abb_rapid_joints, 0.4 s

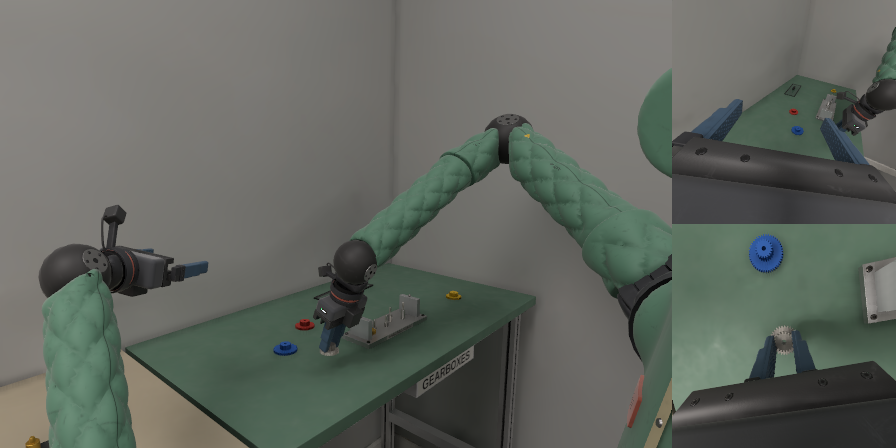R joints -45 131 36 127 80 -59 -89, 680 -292 62, 33 -11 -94, -30 -95 0, 23. L joints 57 13 -25 90 93 -69 138, 880 -58 284, 10 -98 -15, -99 -8 -12, 110. Torso joints 564. Base. Camera 271 560 502, 41 -89 -18, -91 -42 -1
T_ROB_R: MoveAbsJ [-44.6,131.2,36.0,127.2,80.2,-59.0,-89.1], vmax, fine, tool0;
T_ROB_R: g_MoveTo 22.9;
T_ROB_L: MoveAbsJ [56.8,13.0,-25.4,90.3,93.4,-68.8,138.4], vmax, fine, tool0;
T_ROB_L: g_MoveTo 110.0;
Set_torso [564.5];
Set_base [0.0,0.0,0.0];

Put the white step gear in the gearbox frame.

T_ROB_R: MoveAbsJ [-37.3,122.3,31.4,126.3,82.1,-65.8,-89.7], vmax, fine, tool0;
T_ROB_R: g_MoveTo 0.1;
T_ROB_L: MoveAbsJ [56.8,13.0,-25.4,90.2,93.5,-68.8,138.3], vmax, fine, tool0;
Set_base [0.0,0.1,0.0];
